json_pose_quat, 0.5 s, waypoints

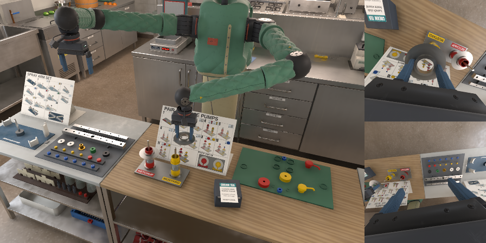R 863 -518 584, 0 0 -100, 0 -100 0, 110. L 791 -72 266, 0 0 -100, 0 -100 0, 55. Base. Camera 1820 171 1044, -81 -20 -55, -24 97 0
{"right": {"position": [0.863, -0.518, 0.584], "rotation": [0.000, 1.000, 0.000, -0.001], "gripper": 0.110}, "left": {"position": [0.791, -0.072, 0.266], "rotation": [0.001, -1.000, 0.001, 0.000], "gripper": 0.055}, "base": [0.000, 0.000, 0.000]}

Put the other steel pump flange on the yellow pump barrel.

{"right": {"rotation": [0.001, 1.000, 0.000, -0.001]}, "left": {"position": [0.799, -0.116, 0.183], "rotation": [-0.001, -1.000, 0.001, -0.002], "gripper": 0.045}}
